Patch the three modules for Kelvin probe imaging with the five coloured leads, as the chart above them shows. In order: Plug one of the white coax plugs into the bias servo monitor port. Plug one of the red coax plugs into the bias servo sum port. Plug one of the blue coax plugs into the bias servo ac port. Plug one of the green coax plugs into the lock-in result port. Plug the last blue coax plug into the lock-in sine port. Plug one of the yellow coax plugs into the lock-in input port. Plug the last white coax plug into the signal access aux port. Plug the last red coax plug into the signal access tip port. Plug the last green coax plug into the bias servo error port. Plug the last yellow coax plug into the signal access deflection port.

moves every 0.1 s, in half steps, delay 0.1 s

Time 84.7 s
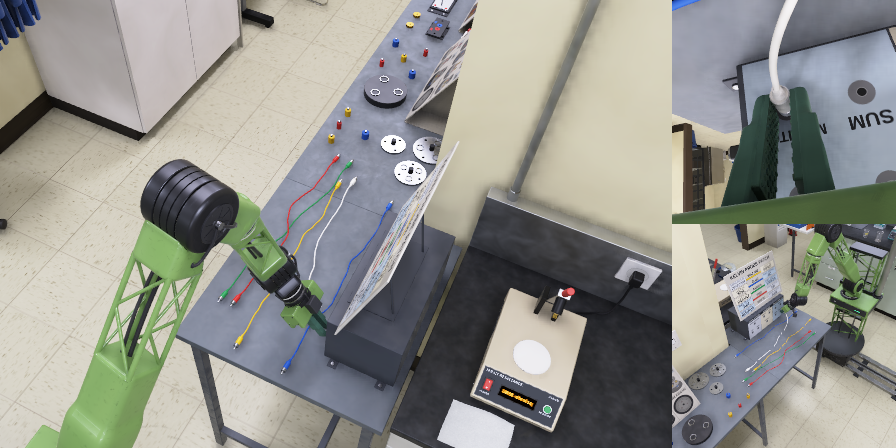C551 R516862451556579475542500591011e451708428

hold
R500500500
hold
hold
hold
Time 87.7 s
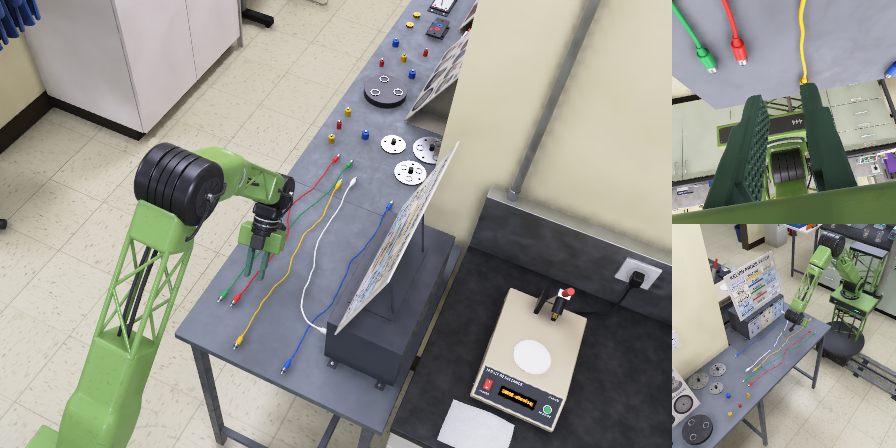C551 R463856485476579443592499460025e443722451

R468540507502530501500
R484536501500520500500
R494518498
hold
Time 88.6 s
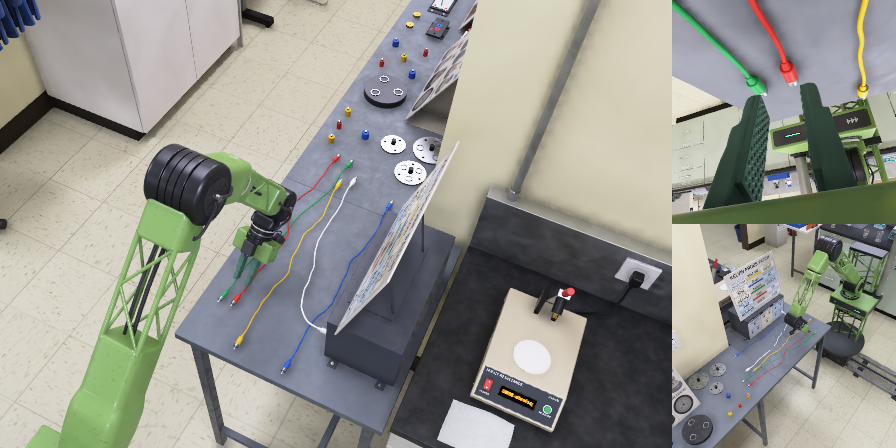C551 R457863486466579449583499444025e445724453

R502500497
hold
hold
hold
R493510488
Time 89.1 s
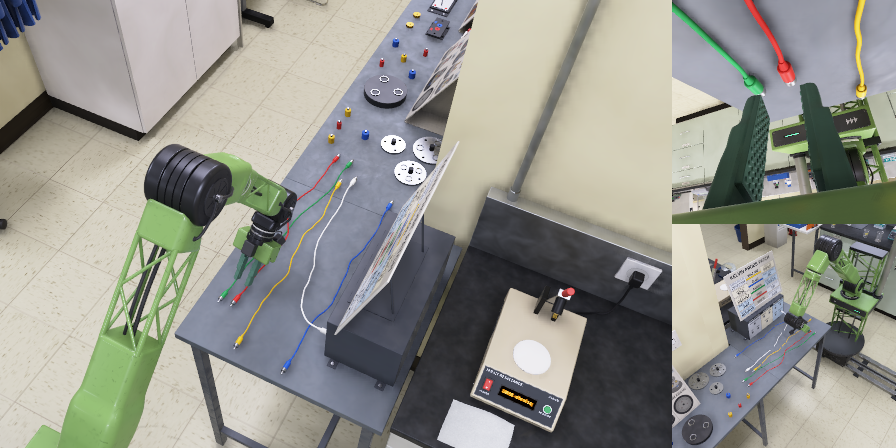C551 R457863486466579449583499444025e445724453

R487520477500496500500
R481532468501494503500
R479542466501494503500
R485540475
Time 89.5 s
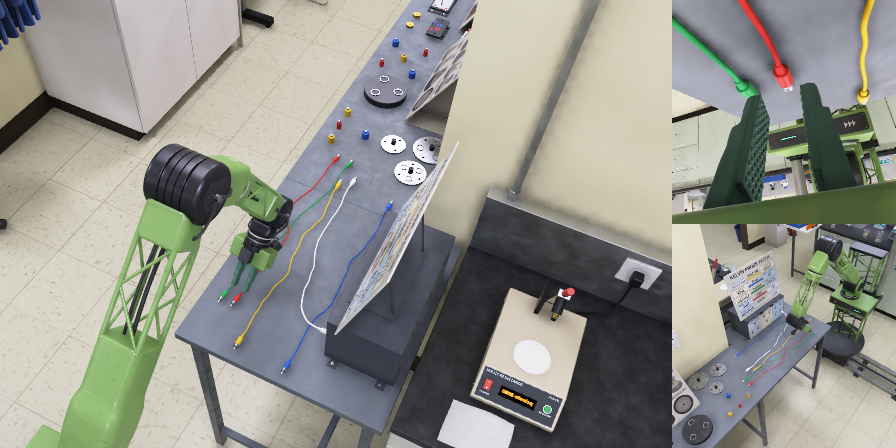C551 R454868481466579448584501446025e445725454

R491528489501498498497
R498516496
R500510500500500500500
hold
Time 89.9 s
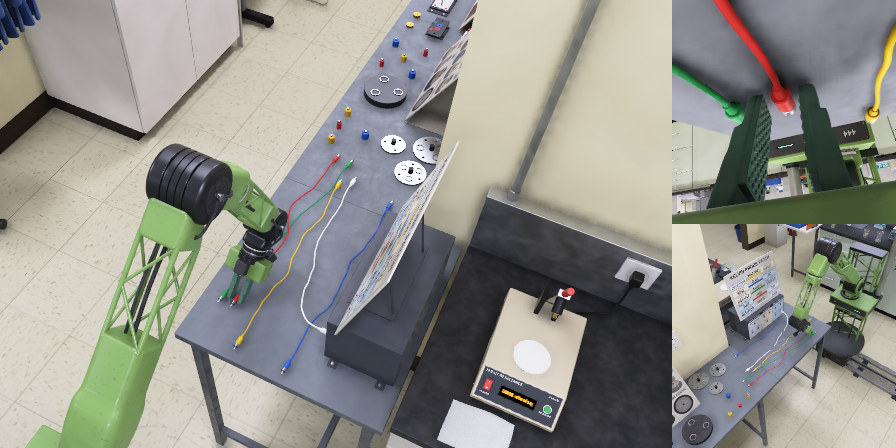C551 R453873478467579448585500447022e445726455

R500508500500500500478
hold
R499506502
hold
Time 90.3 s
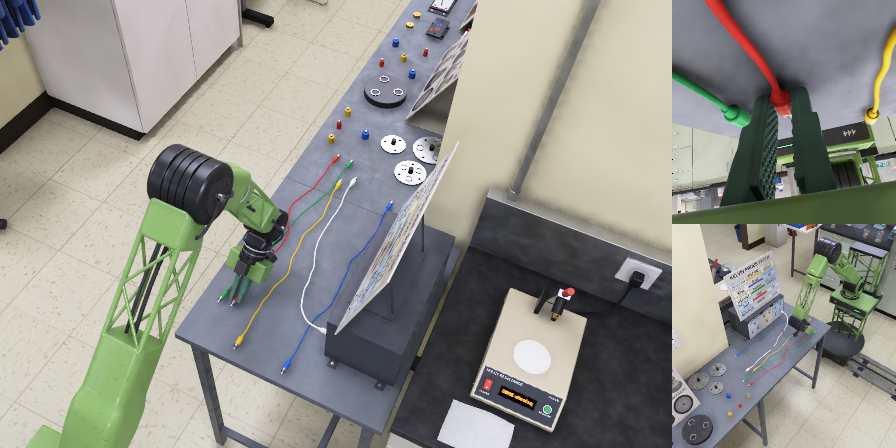C551 R453874478467579447585500447012e445727456

hold
hold
hold
R506484499500490500500
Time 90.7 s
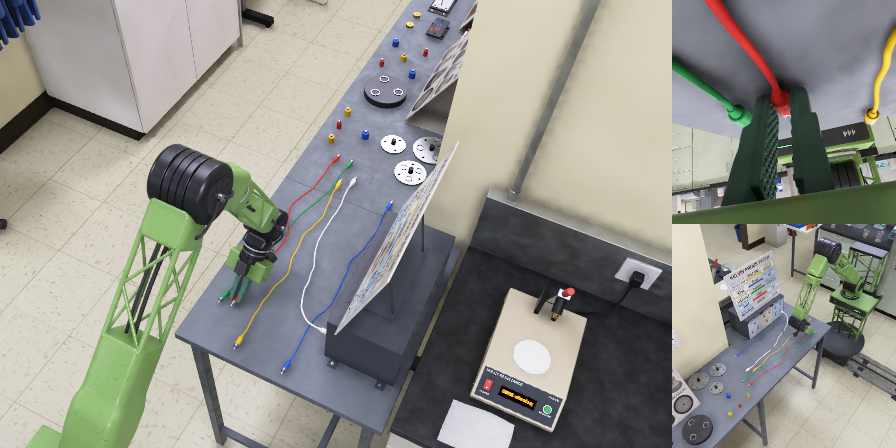C551 R453874478467579447585500447012e445727456

R512462496500480500500
R521444495500470500500
R533440494500462500500
R546446493498456499500
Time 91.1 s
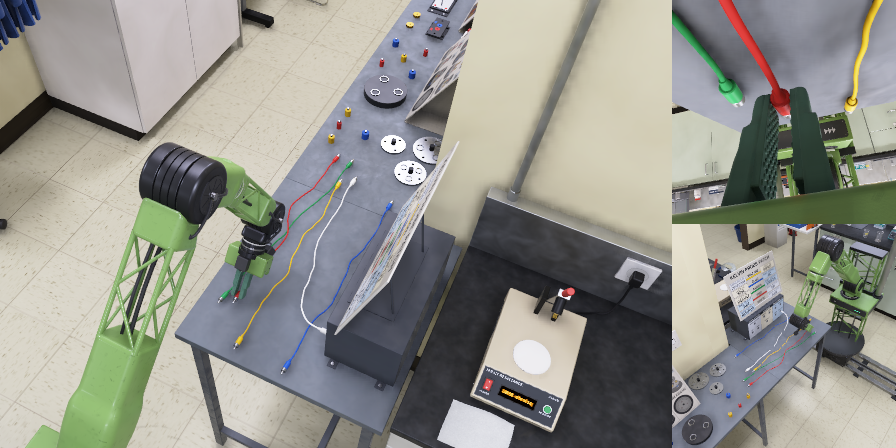C551 R455867477474579444591501459012e442723453

R556454490498454499500
R562466491498452499500
R566478489500452500500
R567490490500452500500
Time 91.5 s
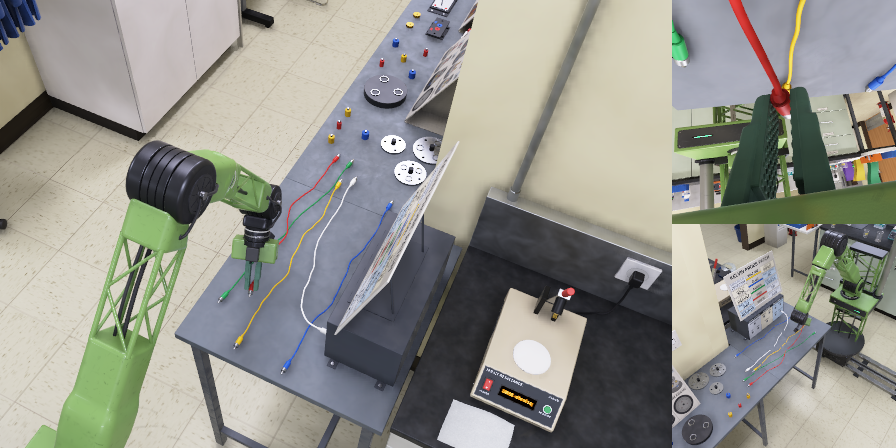C551 R469856476497579438600501496012e439717448

R567496490499452497500
R564502491499450497500
R566506489501450498500
R566508489501452498500
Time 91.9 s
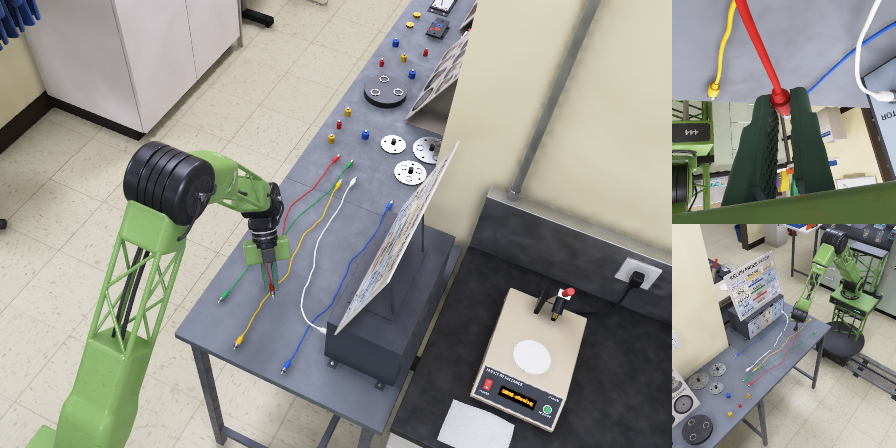C551 R483856474519579441595501532012e439715446

R567510488500452500500
R566514489500450500500
R566516485501452498500
R569518484501452498500
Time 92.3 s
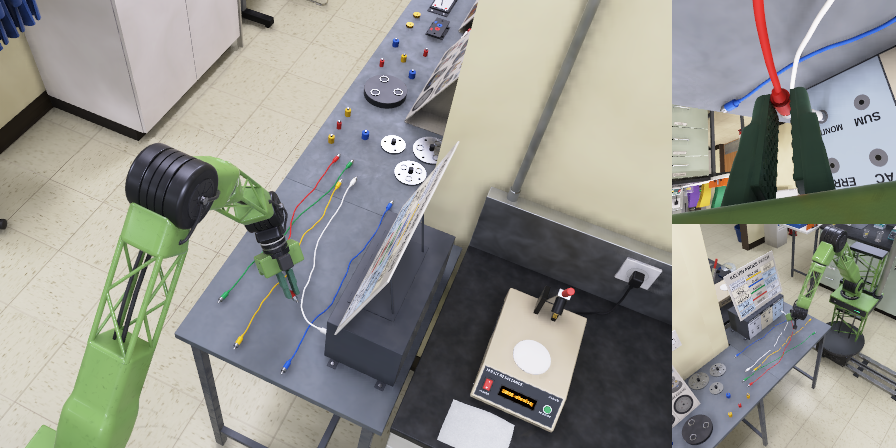C551 R497858471538579452578501563012e442714442

R571518481501452498500
R565518479501458498500
R558516479500464500500
R546514483500472500500
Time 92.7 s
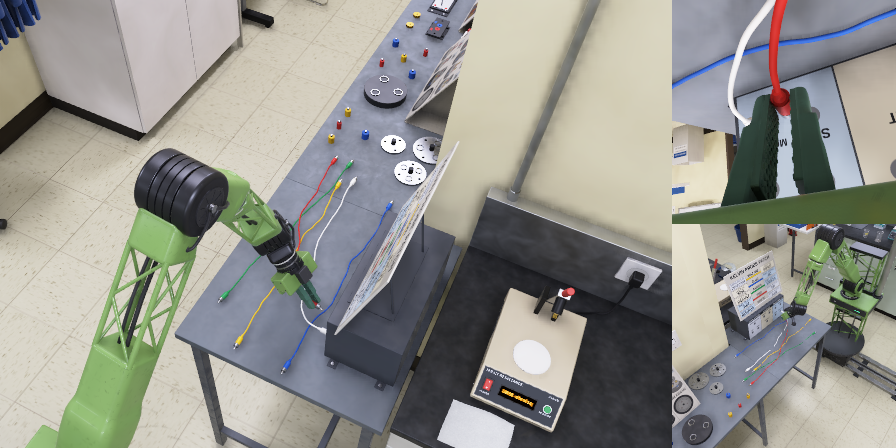C551 R512862468552579467553500585012e448713437

R532508485500482500500
R517502492501492498500
hold
hold
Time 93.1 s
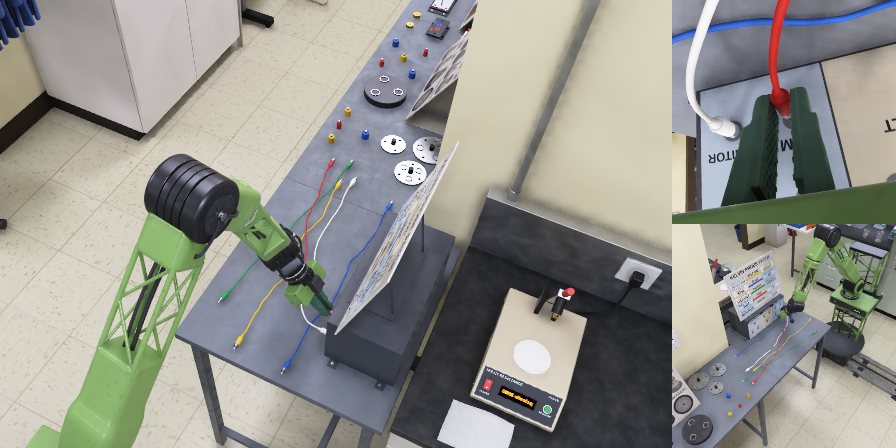C551 R518863465556578473543500590012e450713435

hold
hold
hold
R503500499
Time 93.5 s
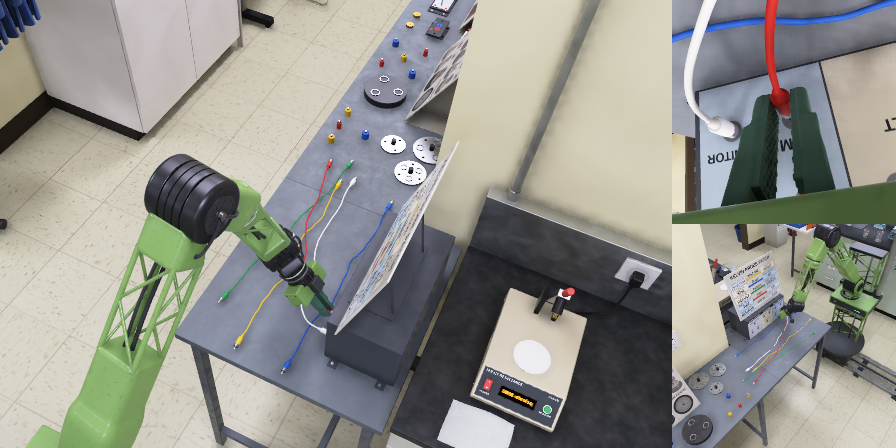C551 R518863465556578473544500590012e450713435

R507500497501498503500
R511500495
R511498495
R509500497
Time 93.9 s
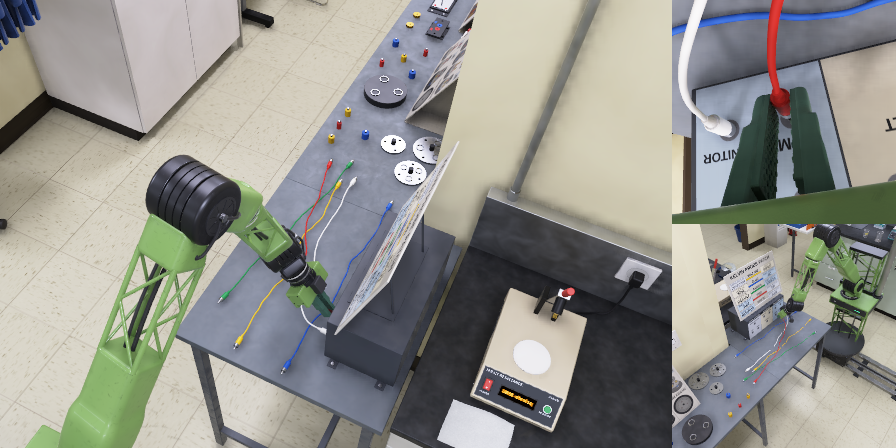C551 R519863465555579474543500590012e451713434

R509500494
R509500494
R512500493
R512500493
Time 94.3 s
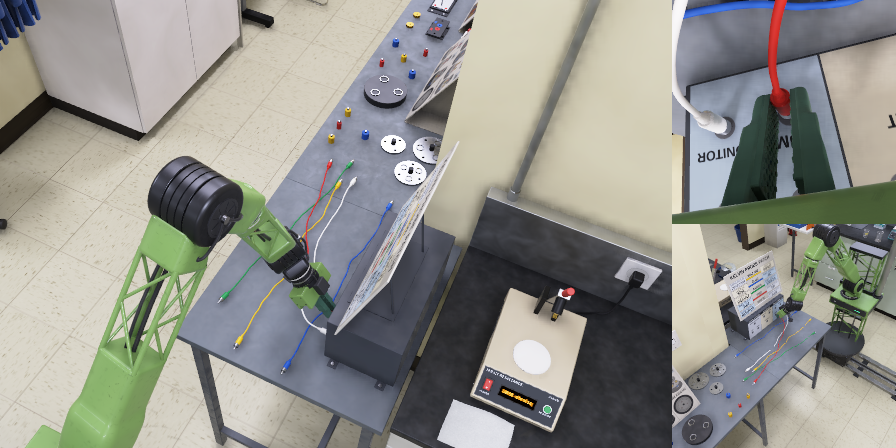C551 R521863464555579474543500591012e452712433

R515500493
R517500492
R518500491
R500500500500500500500
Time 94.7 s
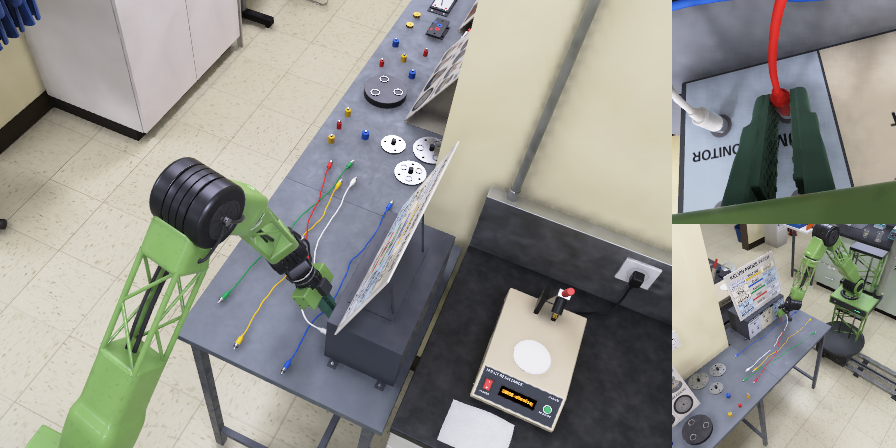C551 R522863463554580474543500590012e453712433

R500500500499500497500
hold
hold
hold
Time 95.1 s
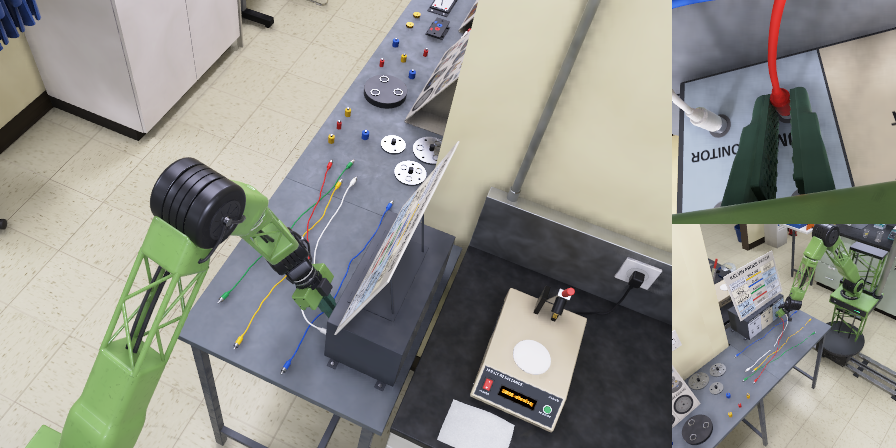C551 R522863463555579474543500590012e453712433

hold
hold
R501500498
R498500499
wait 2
R498500499498500499513
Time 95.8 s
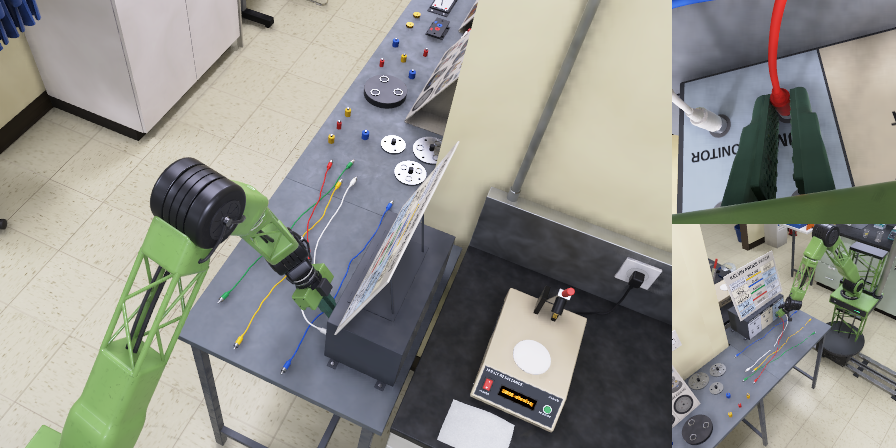C551 R522863463555579474542500591012e453713433

hold
hold
hold
R493494503500506500500
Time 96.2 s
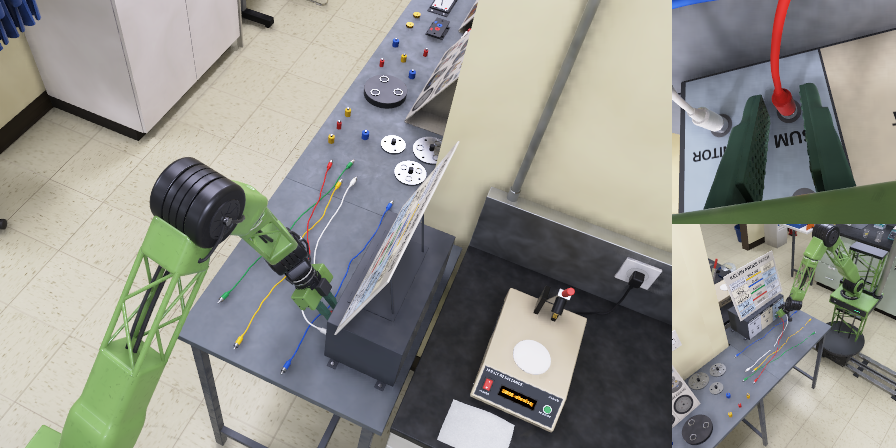C551 R522863463556579474542500591025e453713433

R484484506500516500500
R474474509500526500500
R466468508500534500500
R462466503500540500500
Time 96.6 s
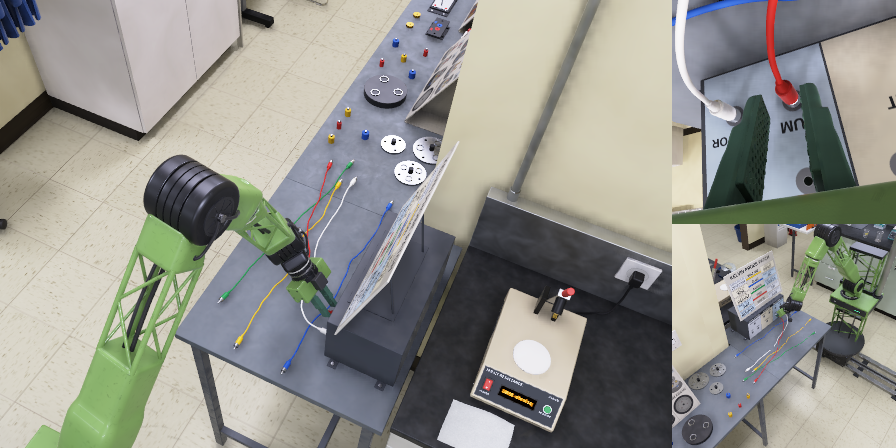C551 R517858465550579465558500582025e449711434

R458466498500544500500
R456470489500548500500
R458476481499548502500
R460484473499548502500
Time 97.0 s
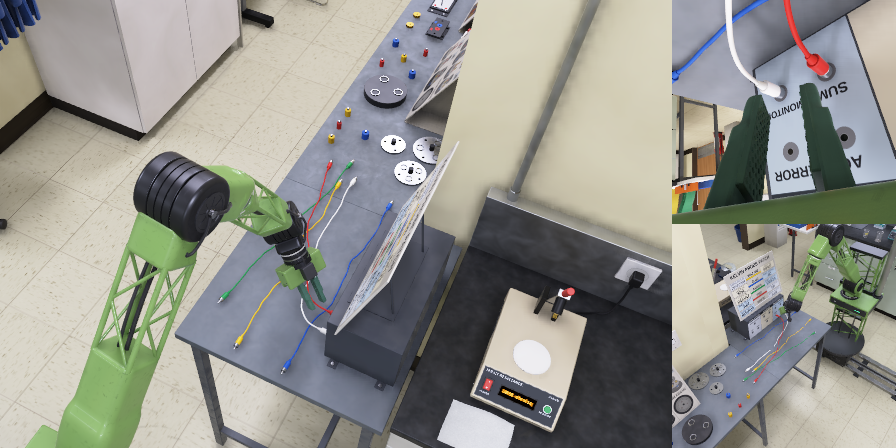C551 R507851463536579450582499558025e446710434

R465490466498548499500
R468496461498548499500
R471504458499548502500
R473510457499548502500
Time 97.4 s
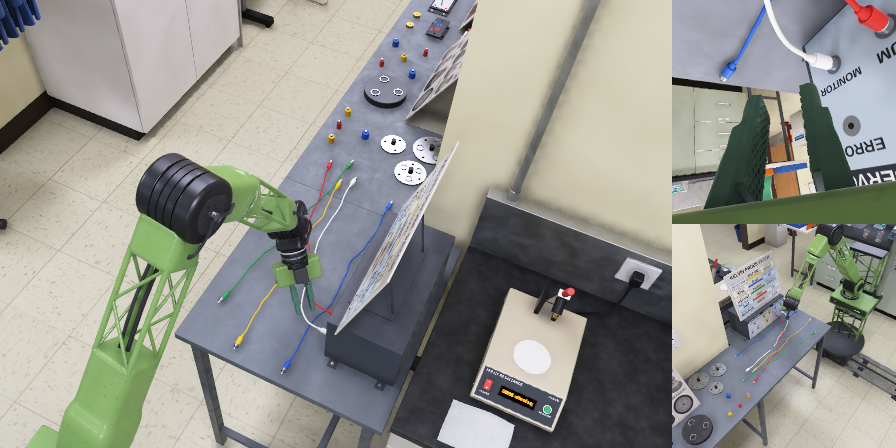C551 R500850455516579440597499525025e449710433

R475514459500548500500
R477518455500548500500
R479524456500548500500
R481532460499546502500
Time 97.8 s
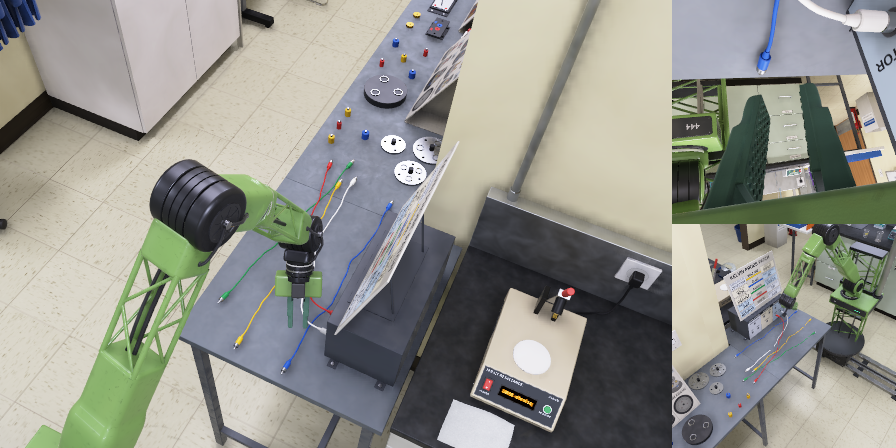C551 R495854445495579439599499490025e456712430

R482536466499542502500
R486536474500536500500
R491530482500526500500
R493522488500516500500
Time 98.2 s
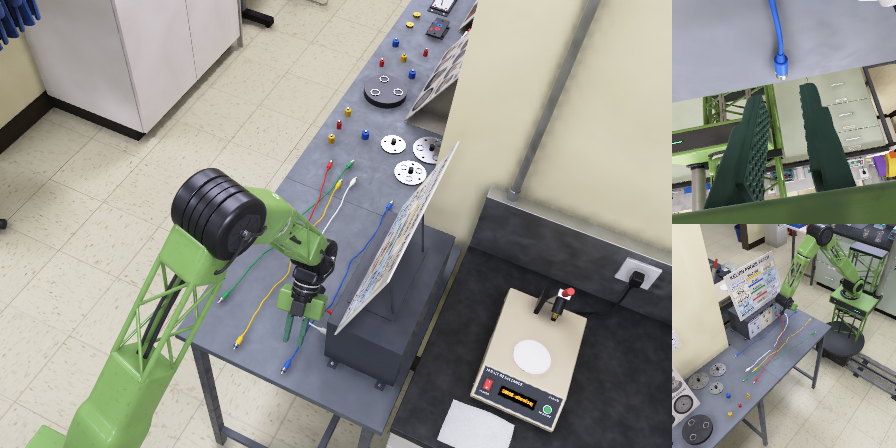C551 R492861440480579442594499466025e462714429

R496510495
hold
R500500500502500501500
hold
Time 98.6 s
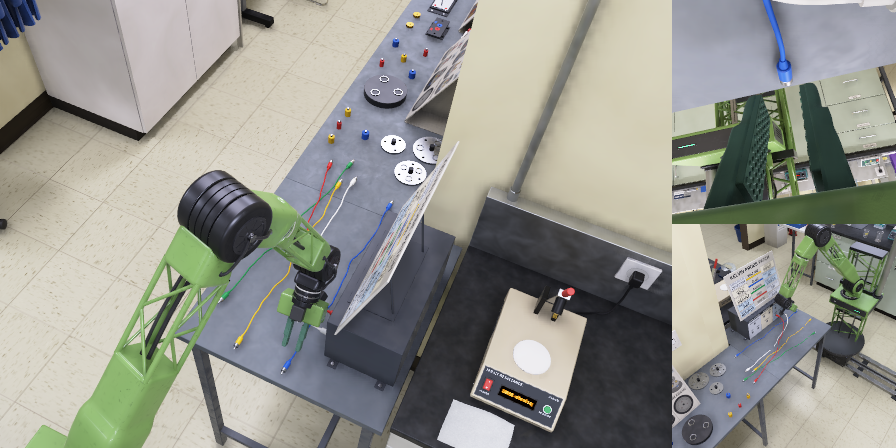C551 R491863439476579443592499461025e465716429

R501500498500500500500
R499504494
R494512484
R489526470
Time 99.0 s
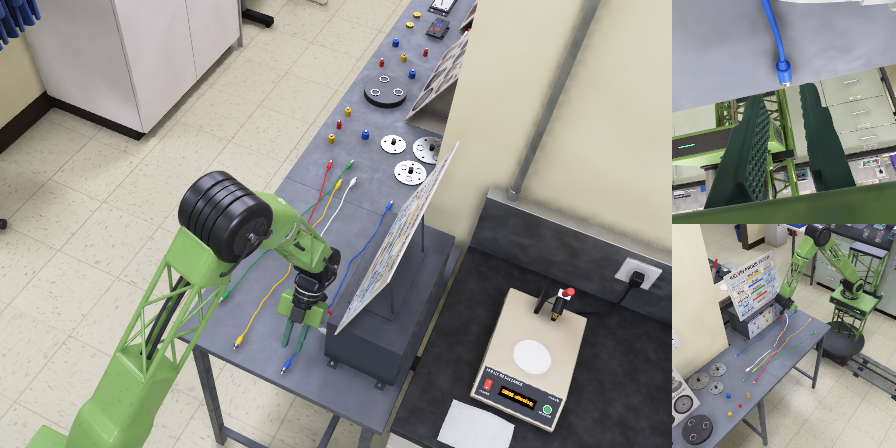C551 R491864437476579443592499461025e465716428

R486540464
R487542469
R492532483
R497520493500500500497
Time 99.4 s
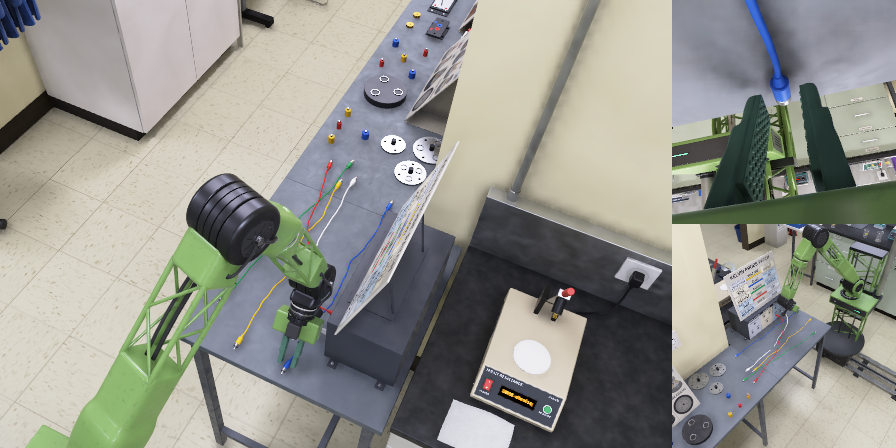C551 R489872431476579443592499461025e469719430

R499514497
R500508500
hold
R500506500500500500479
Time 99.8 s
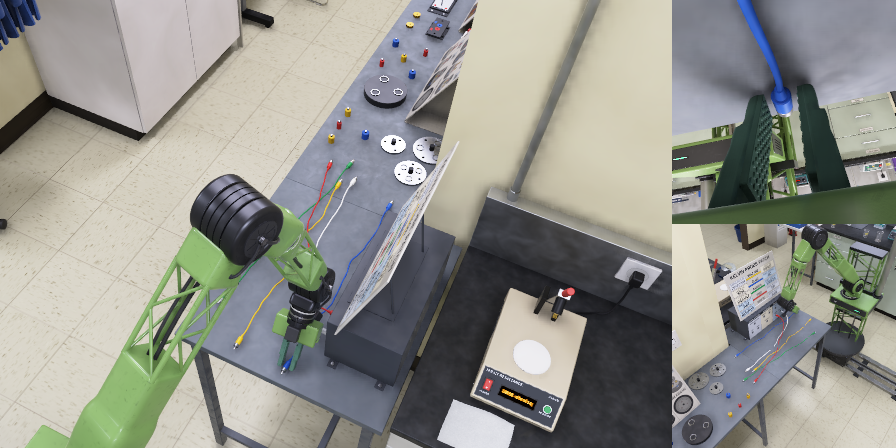C551 R489873431476578443592500461021e469720430

hold
R501504498
hold
hold
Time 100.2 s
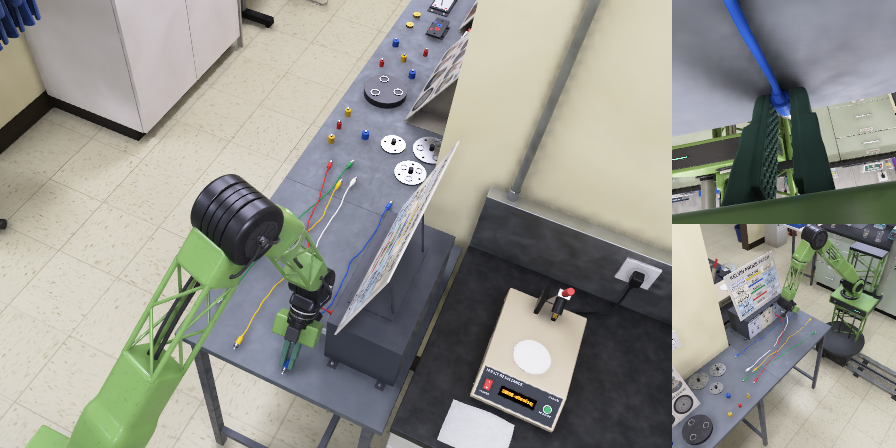C551 R489874431476579443592500461011e469720430

hold
R503482502500490500500
R505460506500478500500
R507442512501468498500
R511438520498462499500
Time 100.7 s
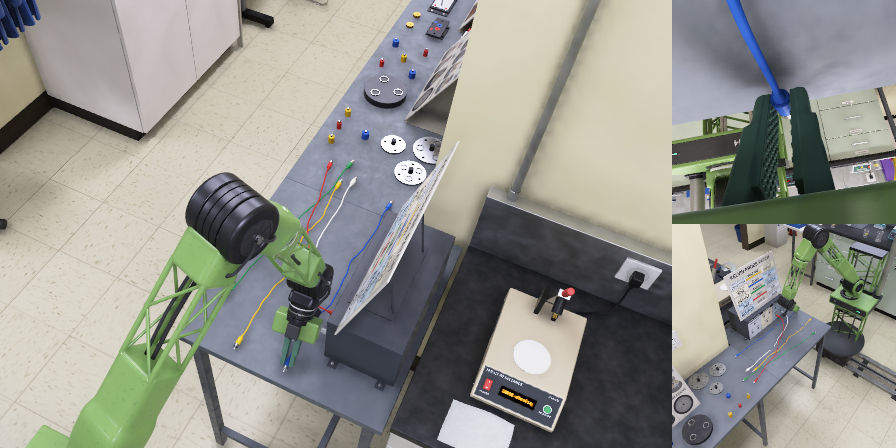C551 R489870431480579441595500468011e466717429

R512438528498456499500
R514442536498452499500
R513448541500452500500
R516456545500452500500
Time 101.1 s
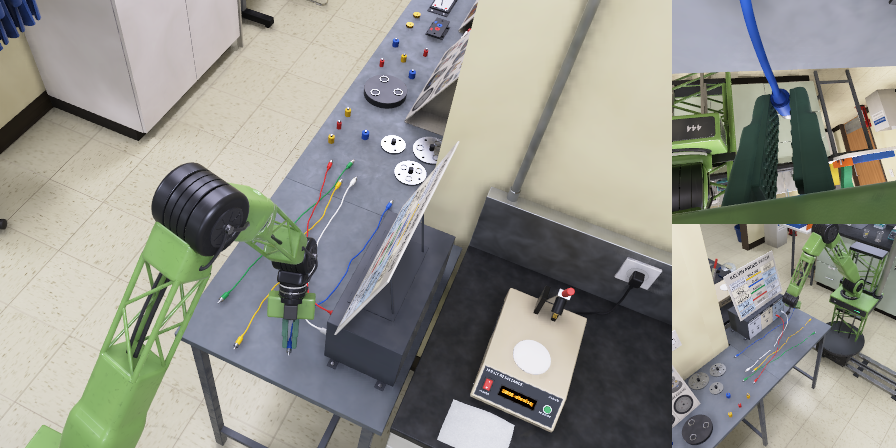C551 R492855438503579438600500504011e451708427

R518464548498452499500
R519468554498452499500
R520474555500452500500
R522480556501450498500
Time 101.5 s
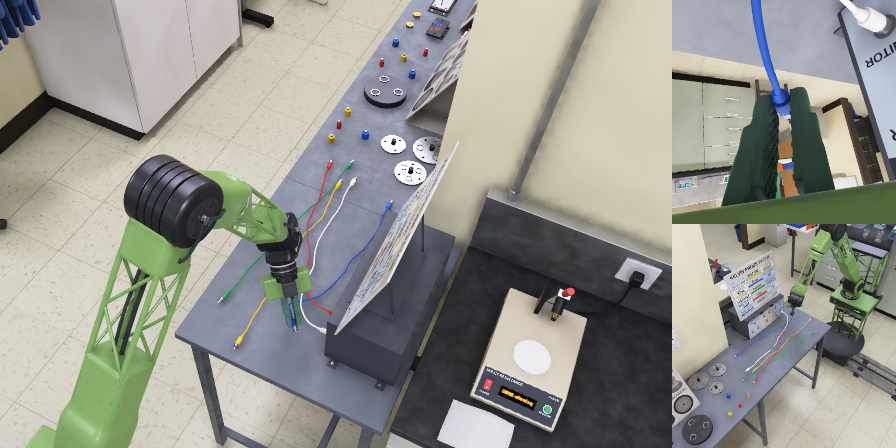C551 R496847449524578443592500539011e442704428

R528486558501450498500
R533490559500452500500
R547496552500452500500
R557502544501452498500
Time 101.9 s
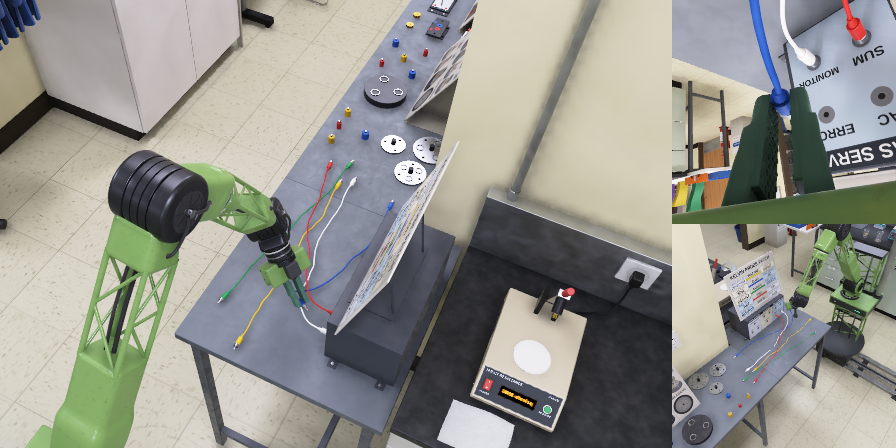C551 R502844462543578455572500570011e439704429

R561506525501456498500
R559510506503464499500
R549512492502474501500
R534510489500482500500
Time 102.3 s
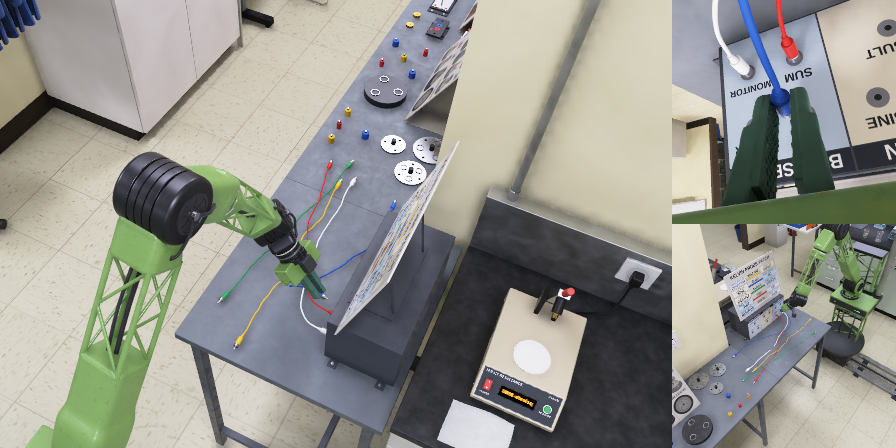C551 R514846466555578470548500588011e443704426

R517504492
hold
hold
hold
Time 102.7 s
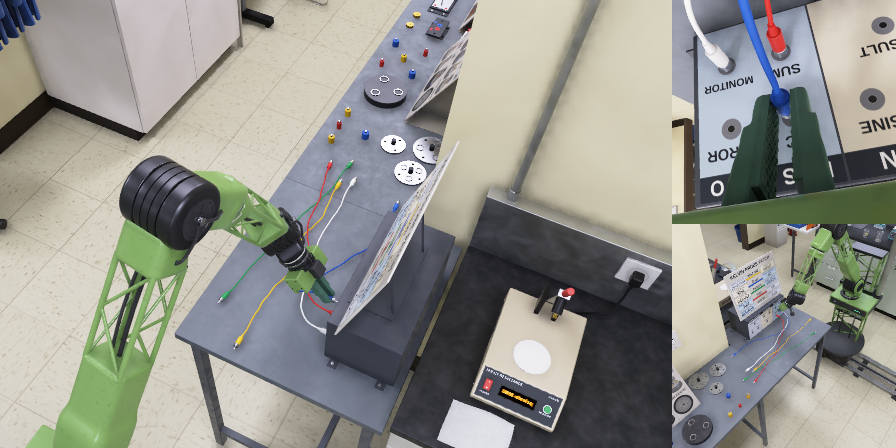C551 R518846465556578473543500590011e444704426

hold
hold
R499502502
hold
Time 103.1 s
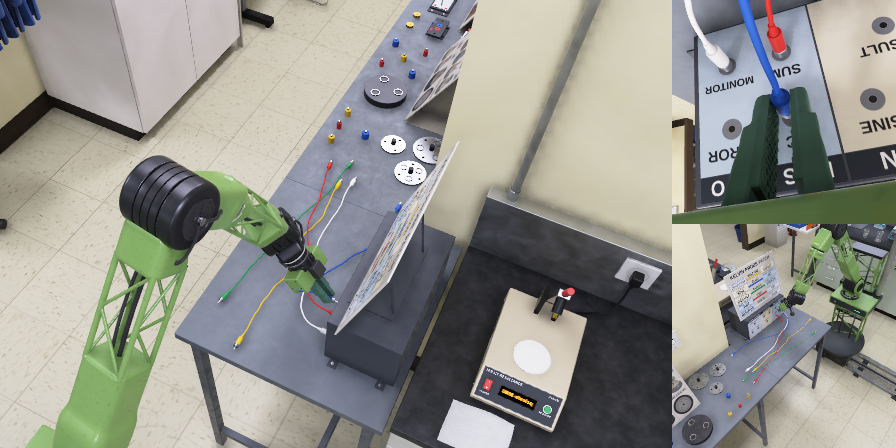C551 R518847465556578473543500590011e444704426

hold
hold
hold
R501498498
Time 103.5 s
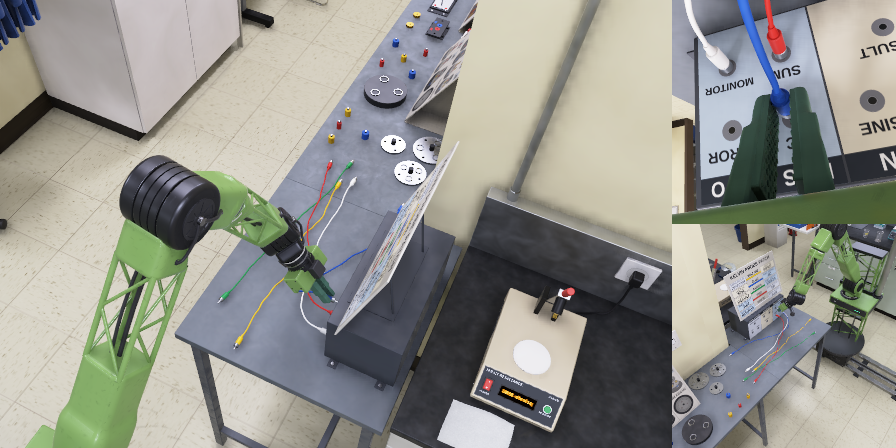C551 R518847465556578473543500590011e444704426

R504498498502500501500
R508498496
R511500495
R511500495
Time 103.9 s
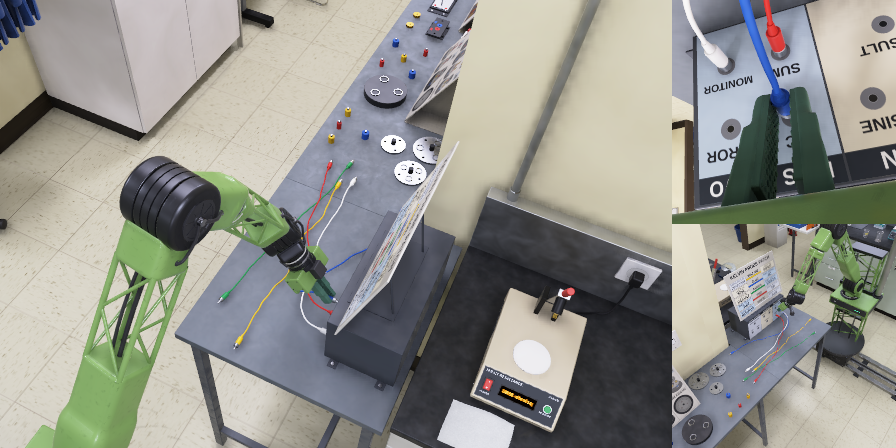C551 R519846465556579474543500590011e444704425

R511500495
R511498495
R511498495500500500500
R512498493
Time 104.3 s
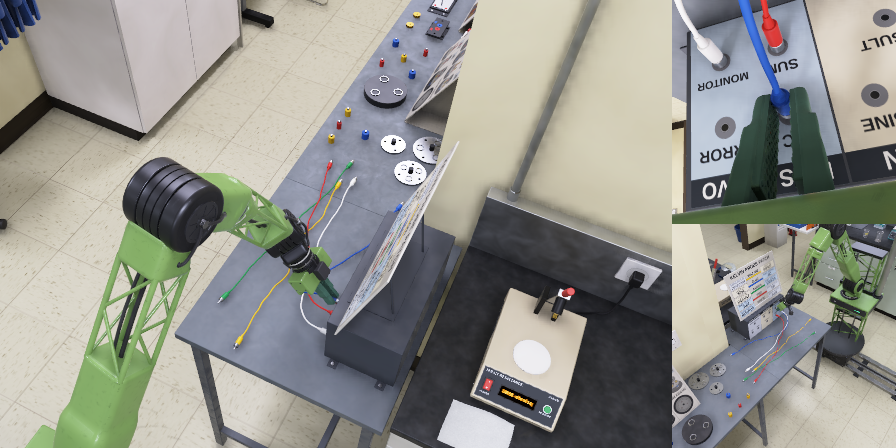C551 R520847464555579474543500590011e445704424

R513498492
R515498493
R517498492
R517498492
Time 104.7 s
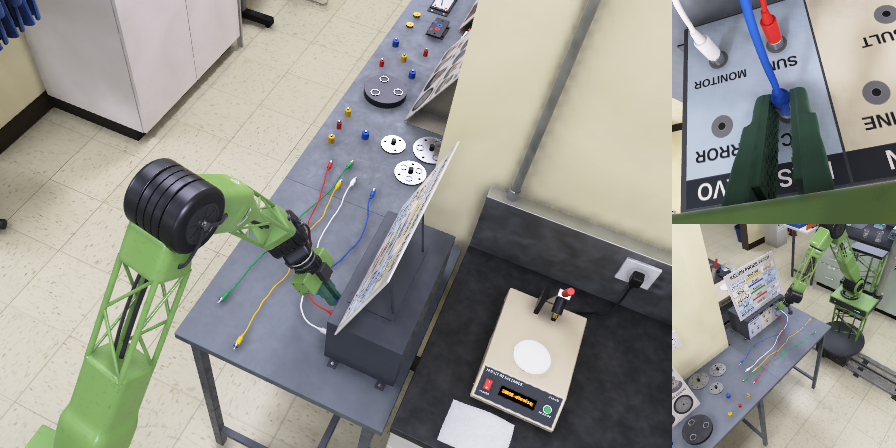C551 R522847463555580474543500590011e446704424

R500500500500500500500
R500500500499500497500
hold
hold
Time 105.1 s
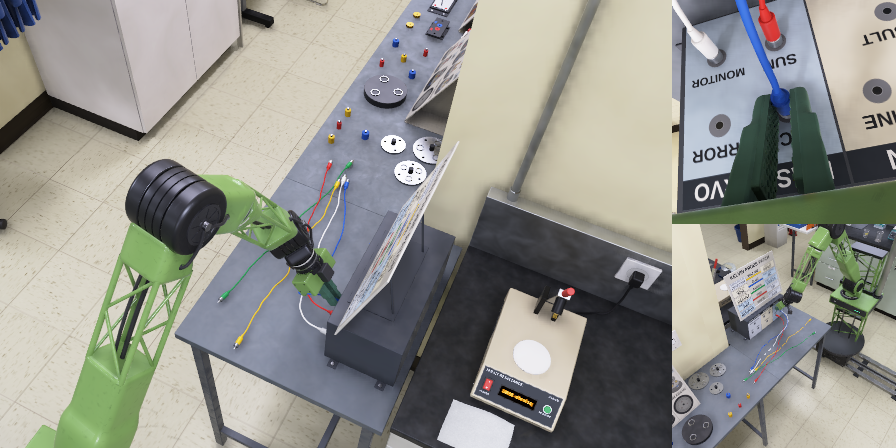C551 R522847463555579474543499590011e446704424

hold
hold
R501498498
R498498499
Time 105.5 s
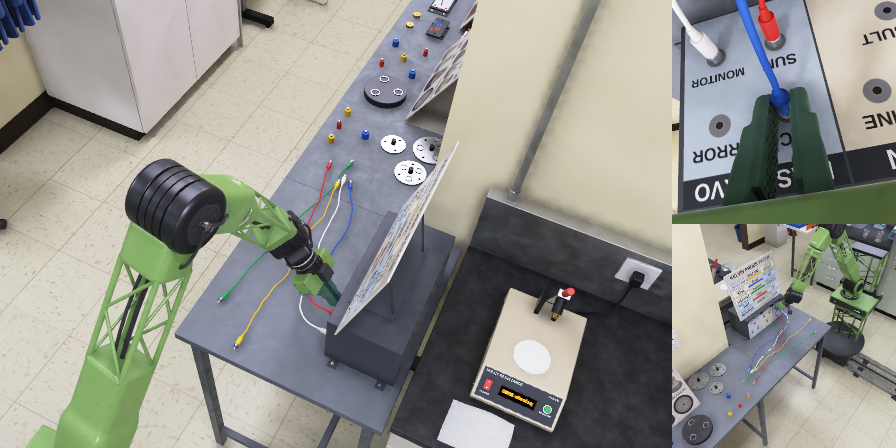C551 R522847463555579474543499590011e446704424

hold
hold
R500500500500500500500
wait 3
R500500500500500500514
hold
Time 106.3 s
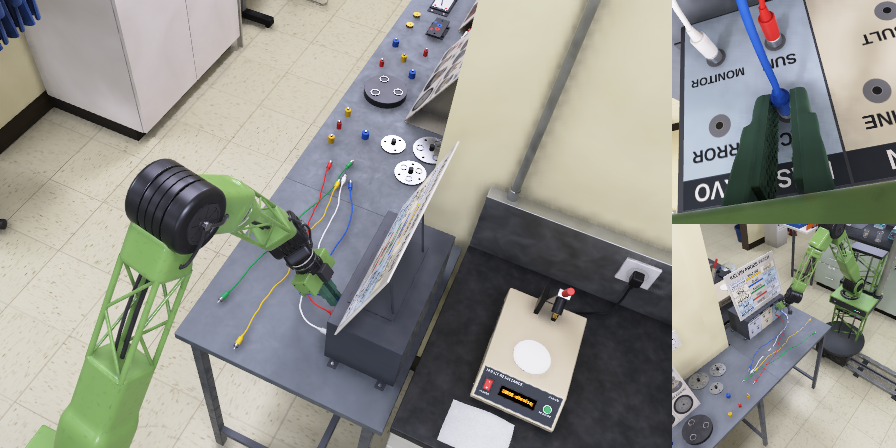C551 R522847463556579474543499590011e446704424

hold
hold
R492494504500504500500
R473478511498514499500
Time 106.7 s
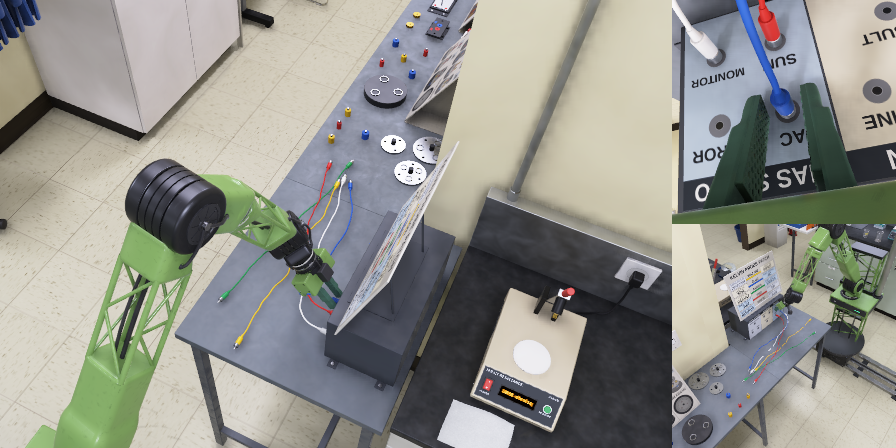C551 R521846464555579474544499590025e446704424

R452466520498526499500
R436464526500536500500
R427472532500542500500
R421482533500548500500
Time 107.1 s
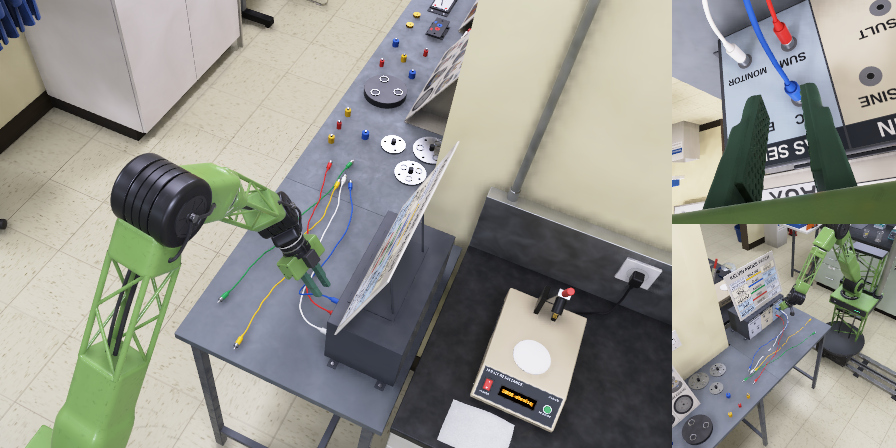C551 R509839469548579461564499577025e439703428

R419494534499552502500
R420502532499552502500
R422510532497552501500
R424516530498554499500
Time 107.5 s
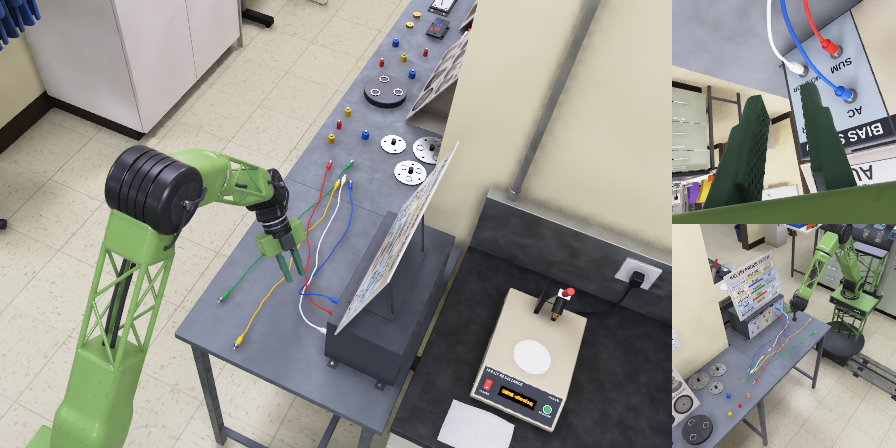C551 R491839476530579446588499547025e435708437

R425520531500554500500
R426522530499552502500
R428526528499552502500
R426532527500554500500
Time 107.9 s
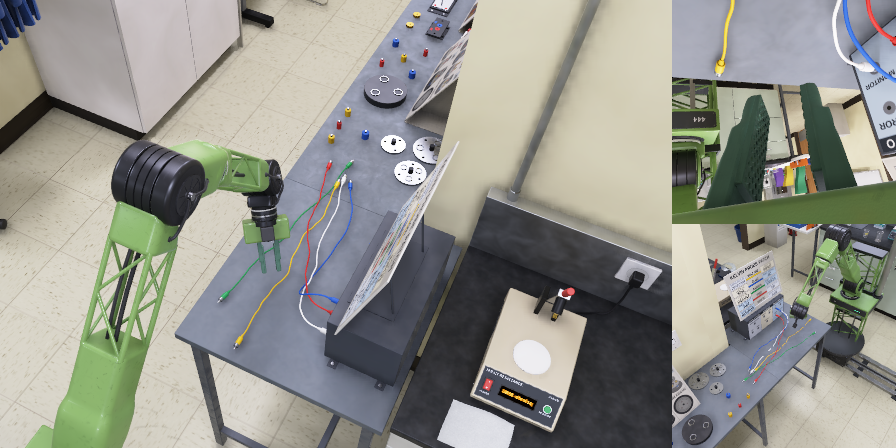C551 R475843482508578438599499511025e435714445

R424536526502554501500
R423542527501552503500
R424548526499552502500
R430554520500548500500
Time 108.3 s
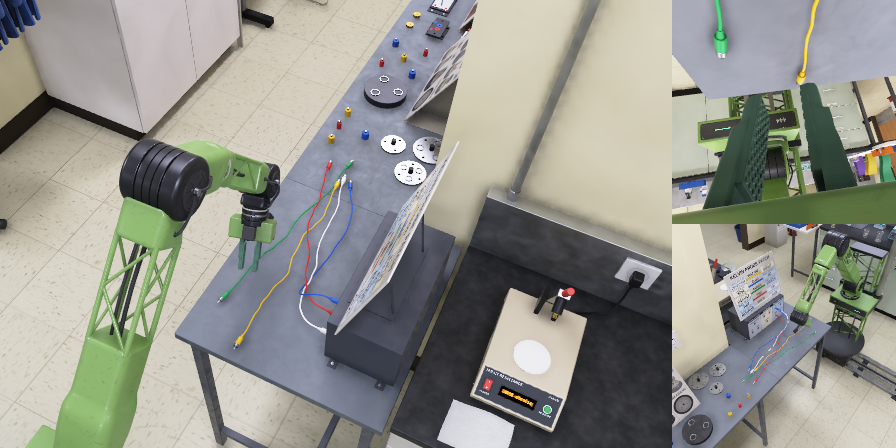C551 R458852488484578440596499472025e436719452

R442556511502540501500
R459552503502532501500
R477542499500522500500
R491524496
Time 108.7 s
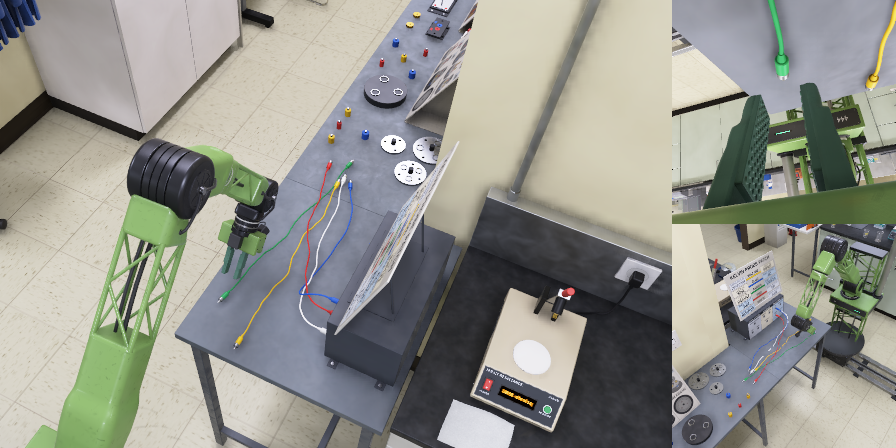C551 R449862489470578445587498451025e438724456

R497506498502504501500
hold
hold
hold
